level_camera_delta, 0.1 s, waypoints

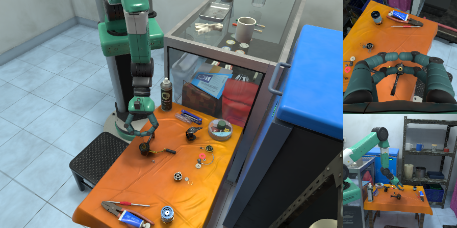R -110 659 513, -4 76 -64, -100 0 5, 0, tips 18 -9 128, 18 6 127, -18 14 130, -18 -13 130. Camera 792, 0 72 69, 100 0 0

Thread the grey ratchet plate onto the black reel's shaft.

R502503501500500500500t500500500i500500500m500492496r500508496
